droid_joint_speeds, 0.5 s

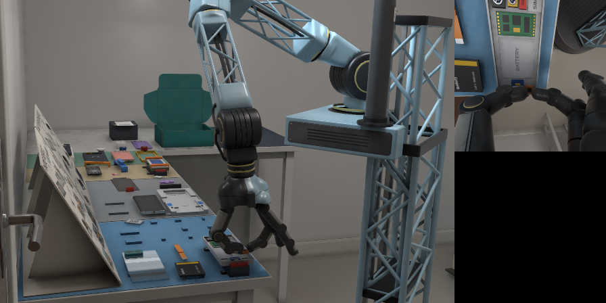R joints -45 60 51 115 -64 45 -92, 96 560 849, -7 -7 -100, -66 -74 10, 6, tips 0 -17 158, 30 94 176, 0 13 160, -30 100 175. Torso joints 572. Base. Camera -505 1652 1336, 51 -84 -21, -85 -52 3

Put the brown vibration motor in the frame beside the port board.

[-0.02, 0.01, -0.01, -0.01, 0.00, 0.00, 0.00, 1.00, 0.000, 0.000, 0.000, 0.000, 0.000, 0.000, 0.000, 0.000, 0.000, 0.000, 0.000, 0.000, 0.000, 0.000, 0.000, 0.000]
